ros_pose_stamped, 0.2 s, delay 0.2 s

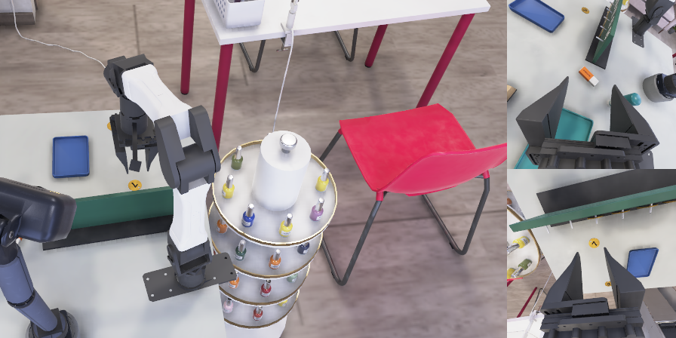R 294 -244 917, -4 3 -100, 9 100 2, 42. L 276 101 901, -5 -83 -56, -98 -6 18, 75. Camera -519 -63 2046, 52 -30 -80, -35 -93 13
right_pose: {position: {x: 0.2935, y: -0.2437, z: 0.9171}, orientation: {x: -0.044, y: -0.999, z: -0.013, w: 0.020}}
right_gripper: {position: 0.0420}
left_pose: {position: {x: 0.2758, y: 0.1005, z: 0.9013}, orientation: {x: 0.671, y: -0.574, z: 0.281, w: 0.376}}
left_gripper: {position: 0.0750}

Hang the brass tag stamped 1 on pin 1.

right_pose: {position: {x: 0.2916, y: -0.2414, z: 0.9151}, orientation: {x: -0.049, y: -0.998, z: -0.015, w: 0.025}}
left_pose: {position: {x: 0.2757, y: 0.1006, z: 0.9013}, orientation: {x: 0.671, y: -0.574, z: 0.281, w: 0.376}}
